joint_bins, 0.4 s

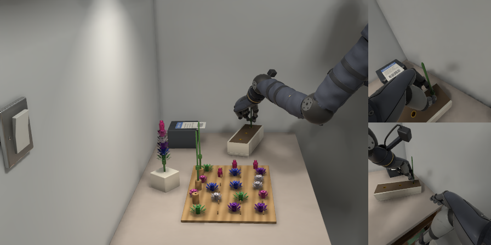R joints -33 18 -24 135 -29 -60 85, 335 -147 104, 34 37 -86, 78 -63 3, 96, tips 15 -12 123, 21 106 124, 4 106 125, -13 107 122, -28 104 102. L joints 35 0 -51 72 23 -51 41, 558 -139 90, -10 -41 -91, -96 28 -2, 4, tips 16 -33 124, 16 -59 126, 6 -45 63, -10 -43 56, -22 -42 51. Torso joints 772. Camera 115 1601 652, 36 -88 -30, -93 -37 -5

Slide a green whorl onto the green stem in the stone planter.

128 128 128 128 128 128 128 255 128 128 128 128 128 128 128 128 128 128 128 128 128 128 128 128 128 128 128 128 128 128 30 128 132 128 127 123 128 128 129 131 128 129 131 128 129 133 128
